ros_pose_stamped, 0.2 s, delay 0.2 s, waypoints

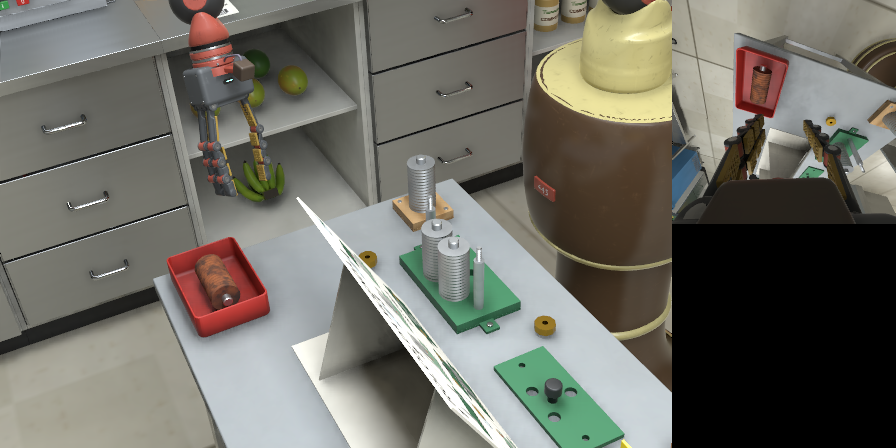R 773 -27 191, 3 36 -93, -96 -26 -13, 63. Base. Camera 1118 1111 968, -32 -73 -60, -89 45 -9
pose: {position: {x: 0.7730, y: -0.0274, z: 0.1911}, orientation: {x: -0.789, y: 0.586, z: 0.098, w: 0.158}}
gripper: {position: 0.0631}
base: {forward: 0.0000, left: 0.0000, turn_left: 0.000}

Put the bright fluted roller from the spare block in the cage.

pose: {position: {x: 0.7208, y: -0.0236, z: 0.1915}, orientation: {x: -0.857, y: 0.492, z: 0.068, w: 0.138}}
gripper: {position: 0.0643}
base: {forward: 0.0001, left: -0.0007, turn_left: 0.000}
